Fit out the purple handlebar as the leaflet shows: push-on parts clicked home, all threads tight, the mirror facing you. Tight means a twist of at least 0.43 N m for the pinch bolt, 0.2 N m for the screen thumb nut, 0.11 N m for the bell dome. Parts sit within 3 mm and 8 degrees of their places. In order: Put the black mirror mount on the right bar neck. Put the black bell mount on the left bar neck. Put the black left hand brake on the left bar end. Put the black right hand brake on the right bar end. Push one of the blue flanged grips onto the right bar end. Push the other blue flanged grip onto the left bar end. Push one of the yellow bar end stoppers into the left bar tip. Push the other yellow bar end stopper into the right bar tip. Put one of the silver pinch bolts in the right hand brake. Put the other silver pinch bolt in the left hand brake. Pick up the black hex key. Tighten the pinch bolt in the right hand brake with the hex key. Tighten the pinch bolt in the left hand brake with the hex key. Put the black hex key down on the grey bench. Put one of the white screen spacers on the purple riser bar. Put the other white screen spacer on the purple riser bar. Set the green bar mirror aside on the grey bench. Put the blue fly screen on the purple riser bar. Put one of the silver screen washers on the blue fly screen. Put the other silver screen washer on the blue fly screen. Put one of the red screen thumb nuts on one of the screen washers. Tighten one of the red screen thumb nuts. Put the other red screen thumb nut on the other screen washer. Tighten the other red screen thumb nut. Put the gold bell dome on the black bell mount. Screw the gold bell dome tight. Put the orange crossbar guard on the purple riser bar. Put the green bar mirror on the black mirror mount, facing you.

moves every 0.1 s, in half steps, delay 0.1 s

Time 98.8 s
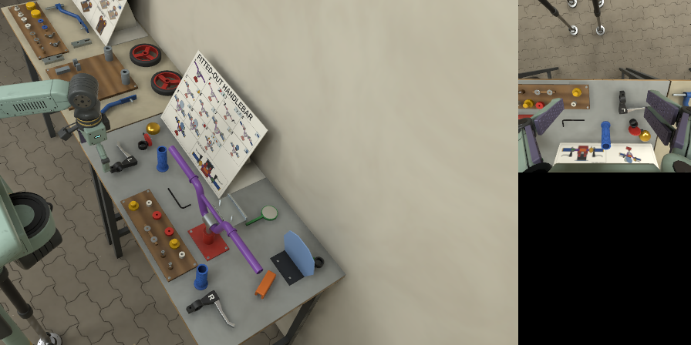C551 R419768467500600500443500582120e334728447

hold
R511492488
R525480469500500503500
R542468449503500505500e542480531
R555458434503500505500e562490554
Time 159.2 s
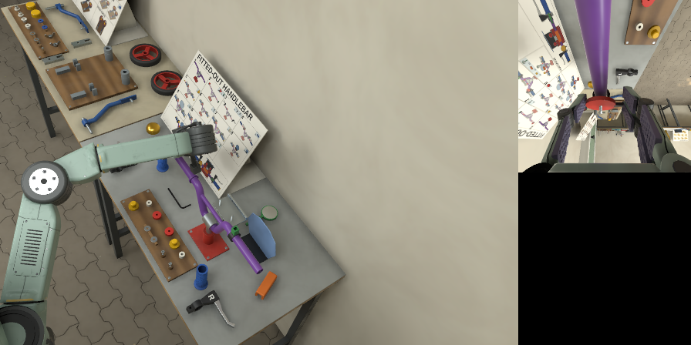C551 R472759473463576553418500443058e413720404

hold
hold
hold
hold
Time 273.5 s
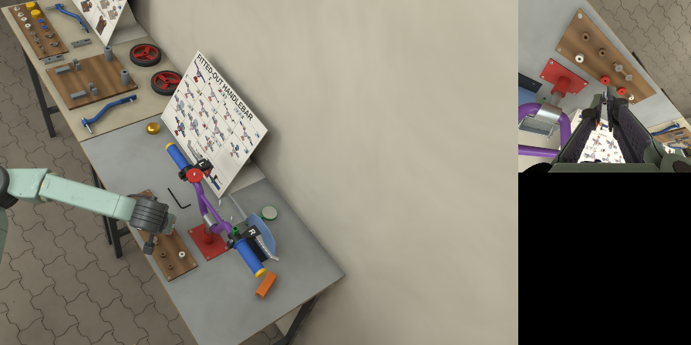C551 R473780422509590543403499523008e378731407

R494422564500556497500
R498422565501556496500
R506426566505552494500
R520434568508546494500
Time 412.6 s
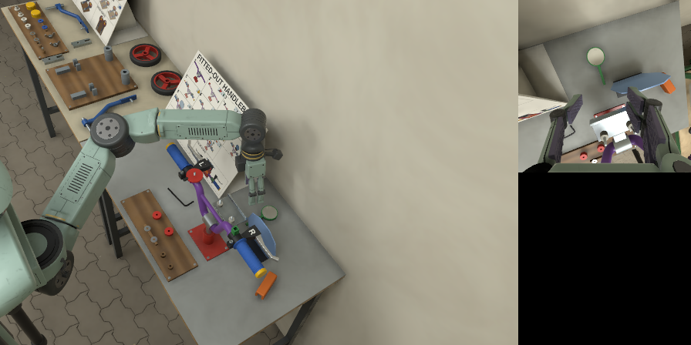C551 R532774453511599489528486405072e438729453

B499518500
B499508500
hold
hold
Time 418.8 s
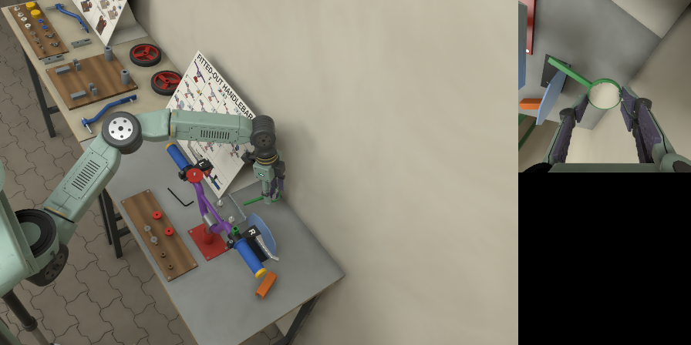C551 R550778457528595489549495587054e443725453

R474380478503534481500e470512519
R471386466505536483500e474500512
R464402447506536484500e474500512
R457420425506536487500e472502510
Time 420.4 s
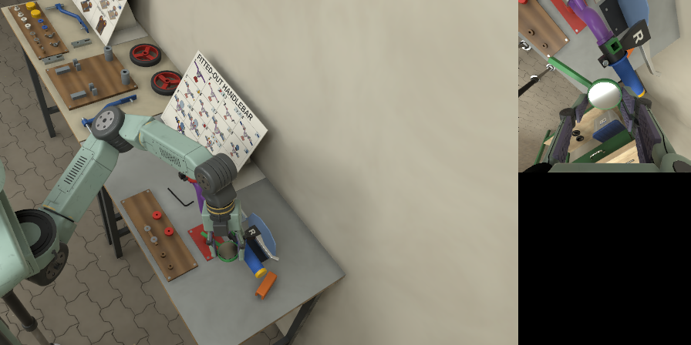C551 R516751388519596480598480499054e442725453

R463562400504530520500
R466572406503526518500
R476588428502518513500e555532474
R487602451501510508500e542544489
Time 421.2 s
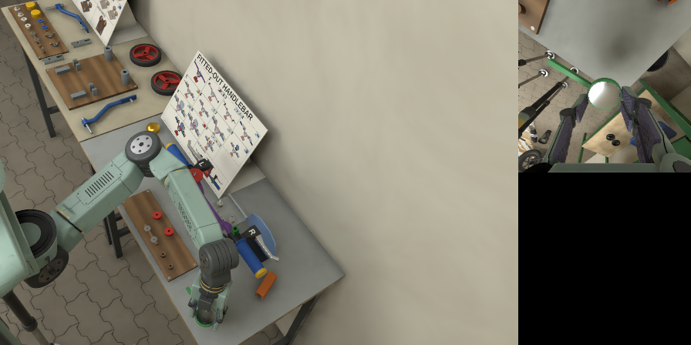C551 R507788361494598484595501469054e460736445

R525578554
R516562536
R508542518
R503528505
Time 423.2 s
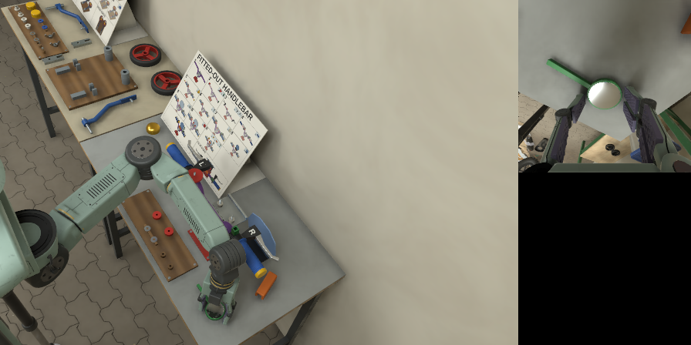C551 R513810373495599484595500469067e457747451

hold
R500490503
R500470506
R500466506
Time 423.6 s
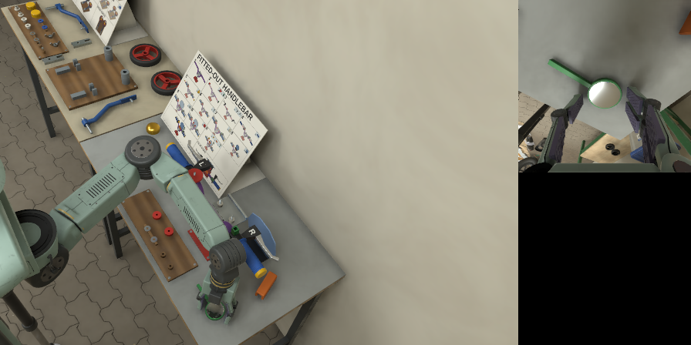C551 R513809373495599484595500469070e457747451

hold
R502498501
hold
hold
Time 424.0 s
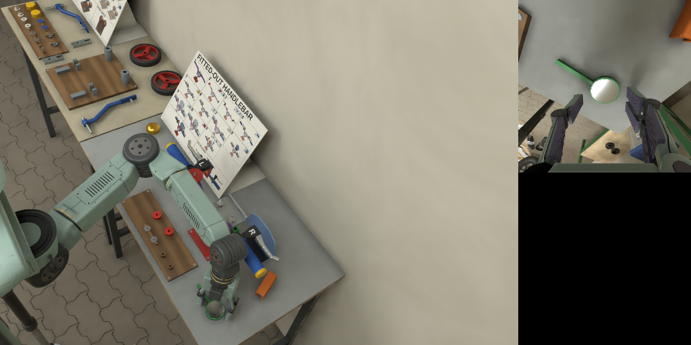C551 R513805374495599484595500469070e456745451

R493482475497494492460e499500502
R487460448493488483460e494484500
R483442429490482475460e491468498
R481432425487476472460e487458497
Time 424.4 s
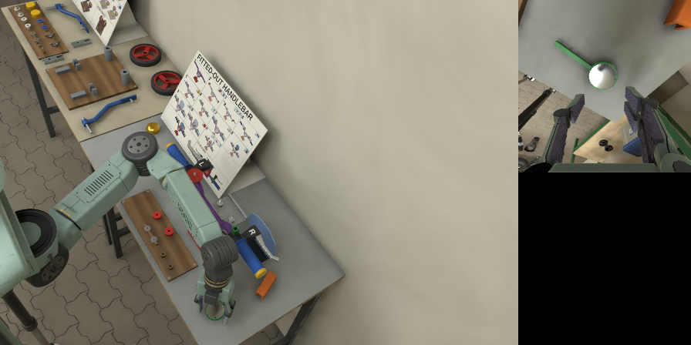C551 R512800367504598481596491475062e456744451

R491412450484470470466e472460507
R505396486480468472500
R519394527477468477500
R528402556479468484500
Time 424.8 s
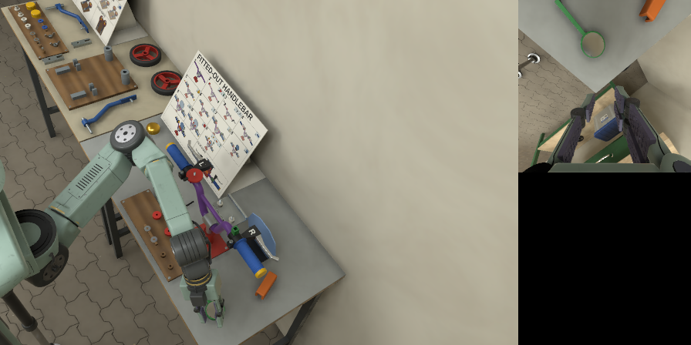C551 R511780359530592473595469499028e450735453

R536408574478468494500
R538412584480466504500
R537420588484468515500e474490509
R536424593489468522500e491482498
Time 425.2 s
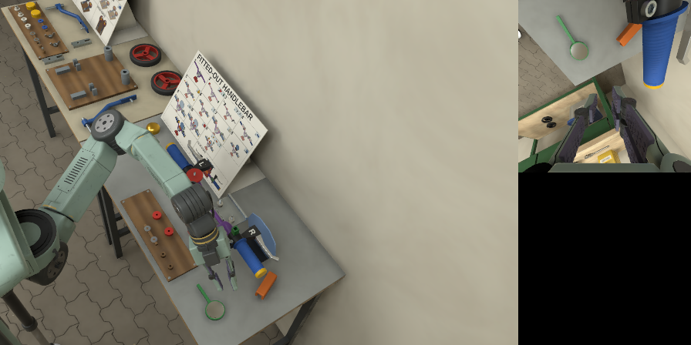C551 R518760375539587469591469526024e437733459

R537430597490468529500
R540438599493470532500
R542452606496474531500
R542472609499478528500
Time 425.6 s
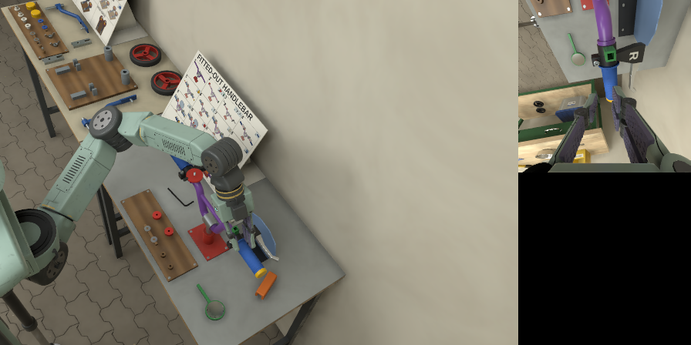C551 R526746395527591470587490548024e437727457

R544504611500484518500
R542540604
R537576591e510546516
R532596573503500500500e507556519
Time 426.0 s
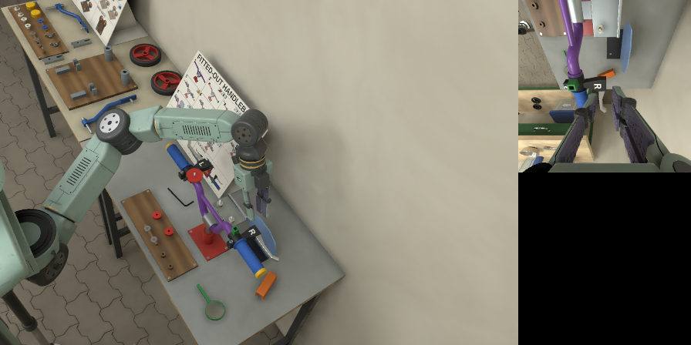C551 R535749418519594470583501556024e442727454

R528606562e501558520
R525602557e501554517
R518582540
R512558516
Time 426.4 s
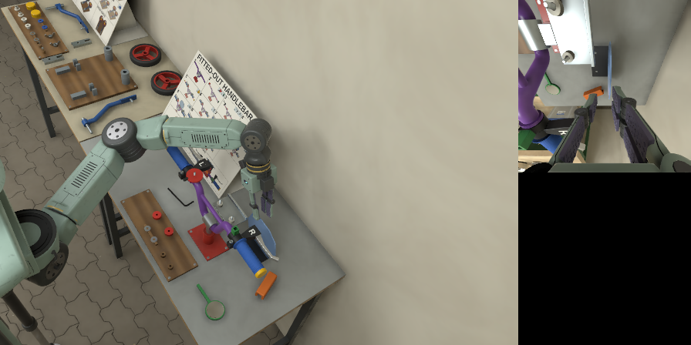C551 R540770431519594471583500555024e443739458

R507534504
R504518501
R502508501
hold
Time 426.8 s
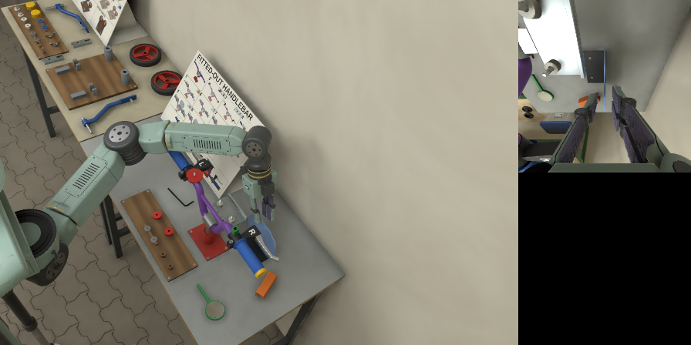C551 R542777432519594471583500555024e443743459

hold
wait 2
R499508504
R496516507
R499528502
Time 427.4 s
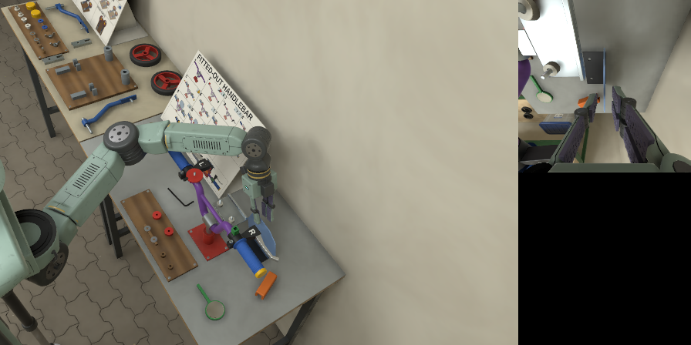C551 R542778433519594472583500556024e443744459

R504536493
R508540488
R508538488
R505528491
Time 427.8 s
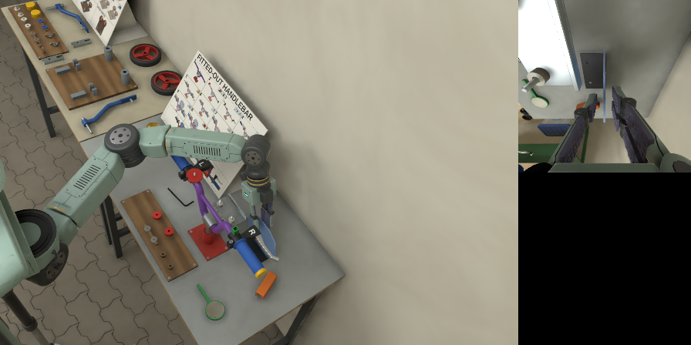C551 R542786431519594471583500555024e443747460

R502516494
R503508497
hold
R500500500
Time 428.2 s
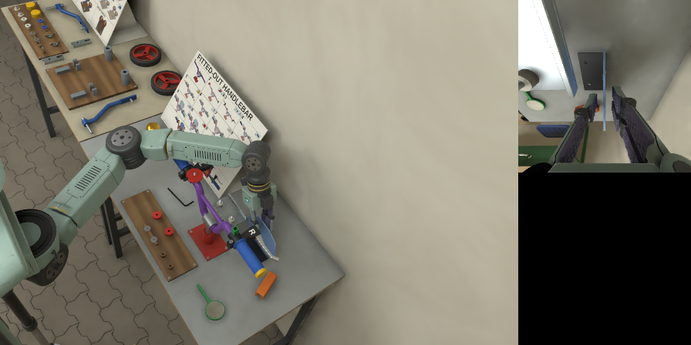C551 R543789430519594472583500555024e443749460

hold
hold
hold
R500500500500500500476
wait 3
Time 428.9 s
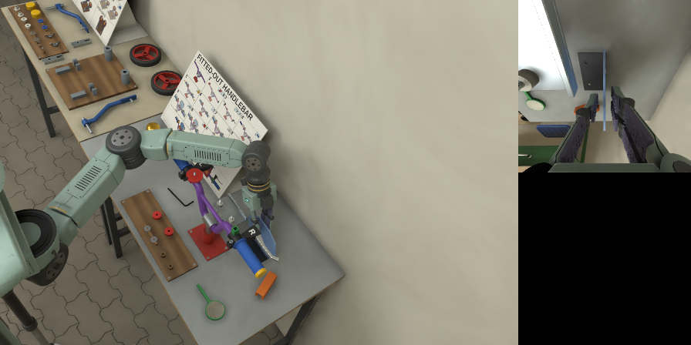C551 R543789430519594472583500555018e443749460

hold
hold
hold
hold
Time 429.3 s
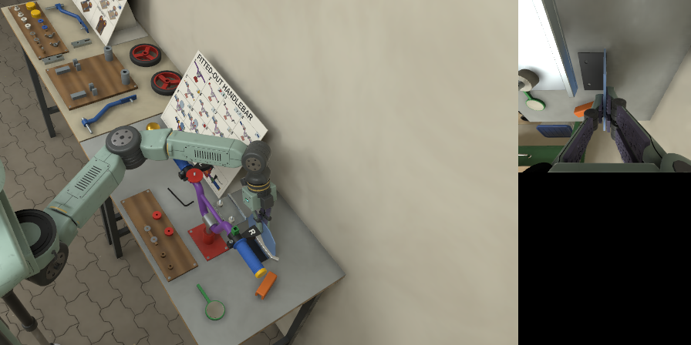C551 R543789430519594472583500555003e443749460

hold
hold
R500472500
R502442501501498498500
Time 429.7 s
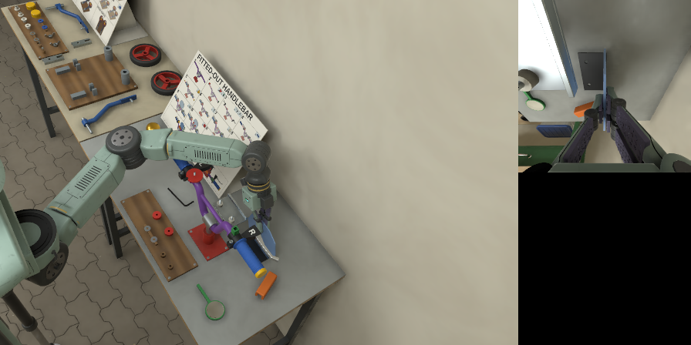C551 R543789430519594471583500555002e443749460

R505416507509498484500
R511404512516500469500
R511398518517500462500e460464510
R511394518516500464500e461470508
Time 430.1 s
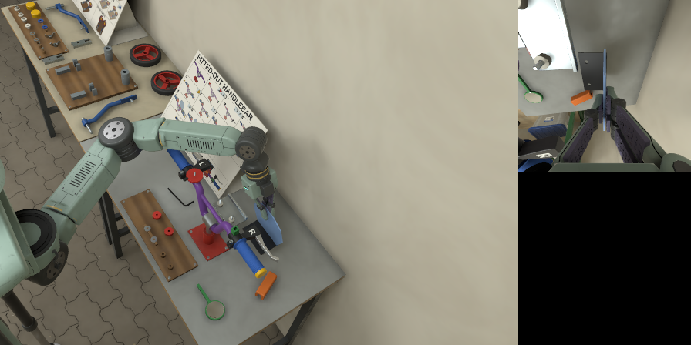C551 R544771432533592479582483555003e440741460

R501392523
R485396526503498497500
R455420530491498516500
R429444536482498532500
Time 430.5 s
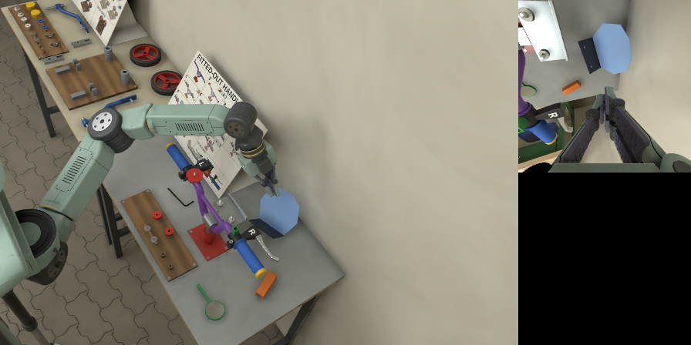C551 R543748437543589484579472555000e435732460

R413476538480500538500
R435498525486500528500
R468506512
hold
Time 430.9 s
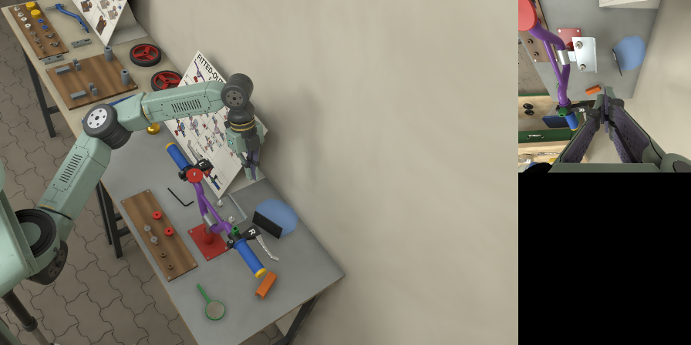C551 R528743443524593474582495557000e433728459

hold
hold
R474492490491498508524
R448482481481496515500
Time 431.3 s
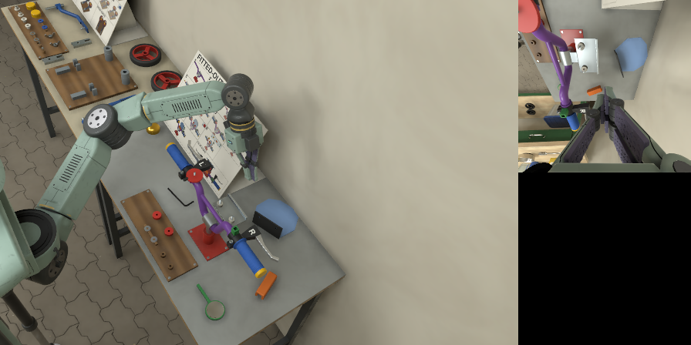C551 R528744443523594473582496558000e433728459

R425474474472494523500
R413472469465494531500
R406470465461492535500e468498509
R410468463458490538500e462492507
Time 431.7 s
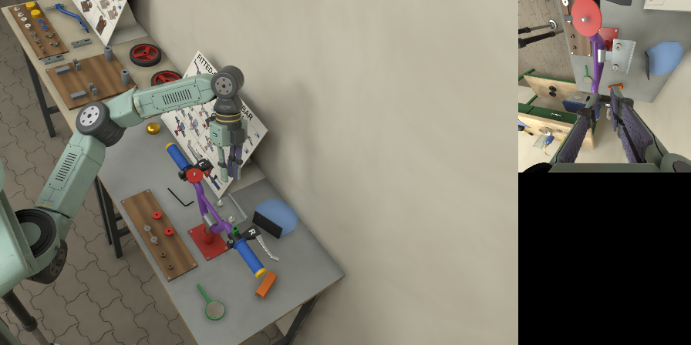C551 R512738437509589454577523559023e428728460

R436466452458490538500e482494503
R475470443463490536500e508490494
R534488453467490535500e548492481
R583508469472488529500
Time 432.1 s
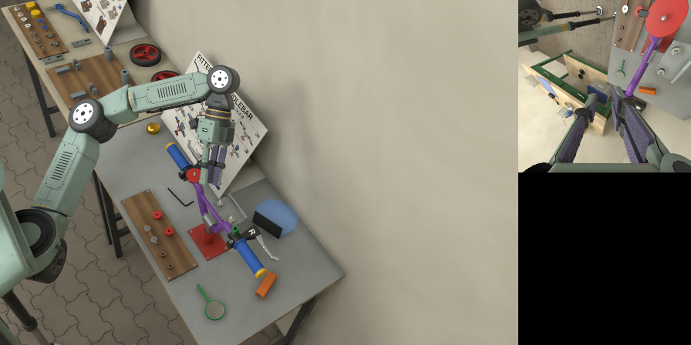C551 R502732427492573432562557554024e424726461

R604534488481486521500
R602556502491486513500
R586572517502486501500
R573586529511486491500
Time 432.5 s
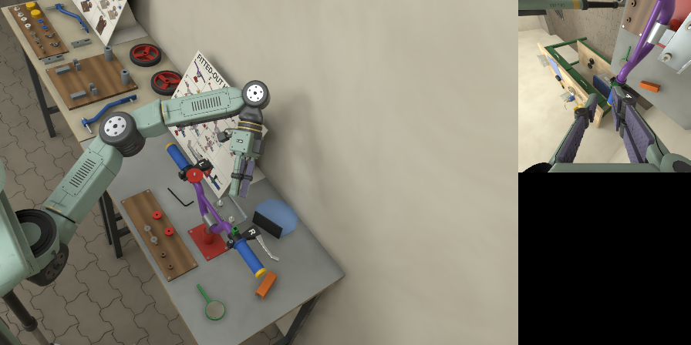C551 R520738425489563423549571551024e443730455

R555592538519486482500
R542594543527486476500
R533594548532486470500
R529592549533488465500
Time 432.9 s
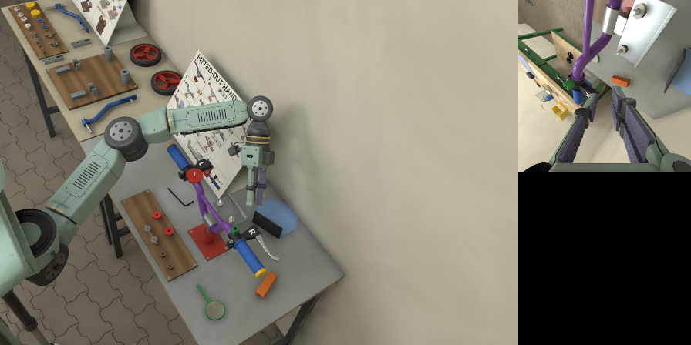C551 R533759433505574433551556565024e445735456

R526588547535490464500
R526588547535490464500
R524588545533490462500
R524584542529492464500
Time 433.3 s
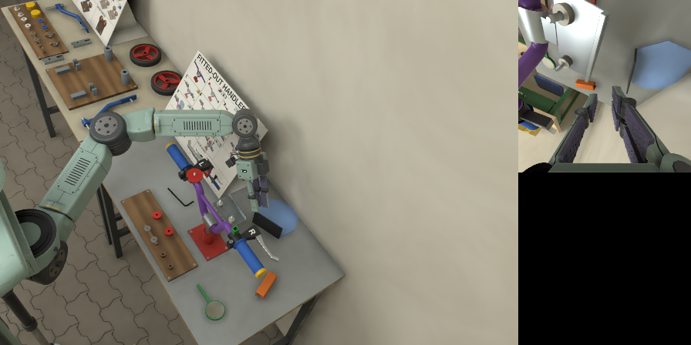C551 R539778442529583453556525579024e433739462

R520568528522494474500
R518550513515496483500
R513530503508498491500
R506516502504500495500
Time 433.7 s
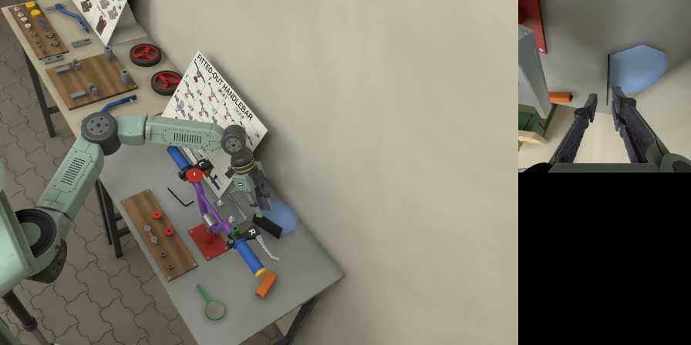C551 R543791447544583465556505583024e426744466

R502506501503500497500
hold
hold
hold
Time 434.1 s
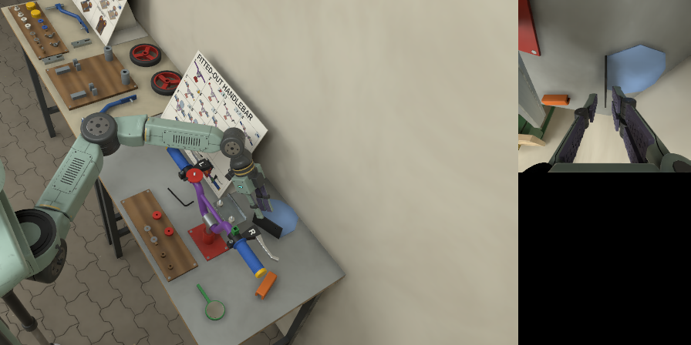C551 R544792447545583466556503583024e425744466

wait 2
R508512497
R515524492
R518530489
R516526490
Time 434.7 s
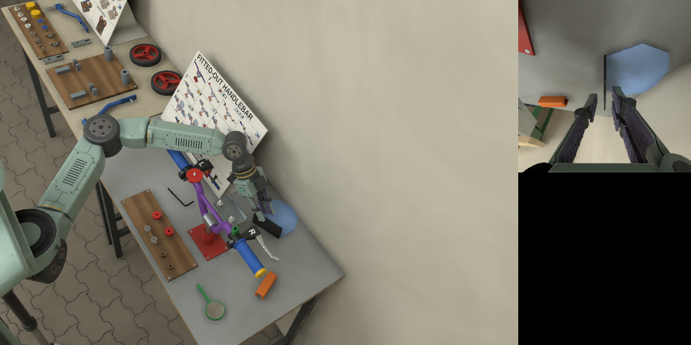C551 R546796446545583467556503583024e427746466

R514520491
R510514495
R504508498
hold
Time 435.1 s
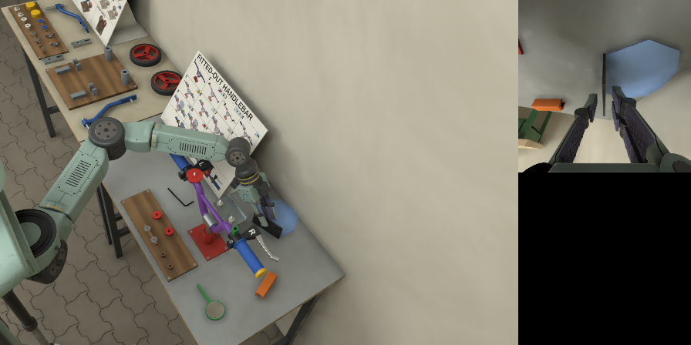C551 R548800445545583466556503583024e430748465

hold
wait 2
R500500500500500500476
hold
hold
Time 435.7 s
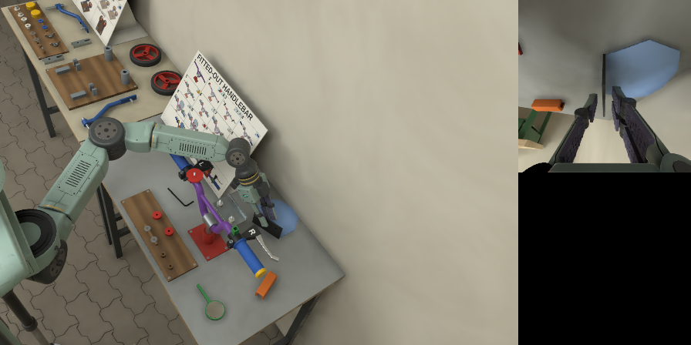C551 R548800445546583467556503583022e430748465

hold
hold
hold
hold
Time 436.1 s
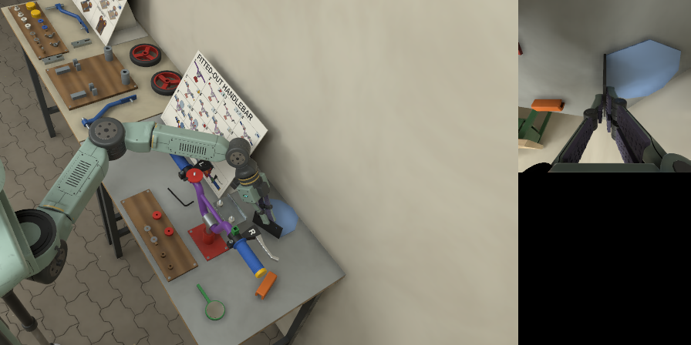C551 R548800445546582467556503583004e430748465

hold
hold
hold
R495472496
R488442495
